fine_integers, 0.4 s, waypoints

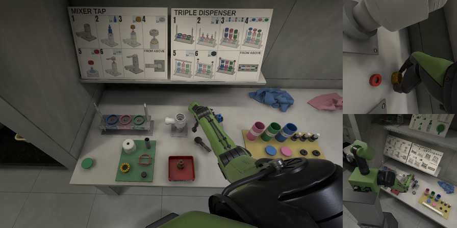R 580 -423 19, 13 -56 -82, 97 23 0, 21, tips 15 22 124, 15 73 126, 6 44 74, -10 40 66. Base. Head -25 53. Camera 117 -32 787, 55 -25 -80, -42 -91 0
58030,-42318,1903,16260,20526,-5093,2142,1493,2167,12433,1529,7267,12579,615,4351,7387,-986,4045,6589,0,0,0,-4357,9242

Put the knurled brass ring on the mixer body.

58038,-42286,2082,16266,20506,-5110,295,1699,4484,11833,1833,5026,11878,619,4355,6980,-986,4048,6204,-1,0,-1,-4353,9240
